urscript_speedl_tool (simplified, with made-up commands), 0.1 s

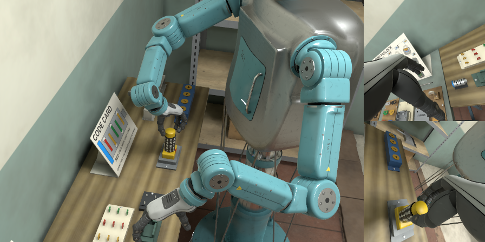R 4 908 1070, 0 100 0, 83 0 56, 40, tips 15 19 125, 21 73 126, 4 74 126. L -6 803 584, 0 100 0, 97 0 24, 96, tips 15 12 123, 21 -106 124, 4 -106 125. Base. Camera 1833, 3 63 78, 100 -5 0

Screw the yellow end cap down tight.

right: speedl(in_tool([0.000, 0.000, 0.000, 0.00, 0.00, 0.00]), a=5)
right: rq_move(157)
right: set_thumb([0.000, 0.034, 0.000])
right: set_index([0.000, -0.023, 0.000])
right: set_middle([0.000, -0.030, 0.000])
left: speedl(in_tool([0.000, 0.000, 0.000, 0.00, 0.00, 0.00]), a=5)
left: rq_move(0)
left: set_thumb([0.000, 0.000, 0.000])
left: set_index([0.000, 0.000, 0.000])
left: set_middle([0.000, 0.000, 0.000])
set_base([0.000, 0.000, 0.00])
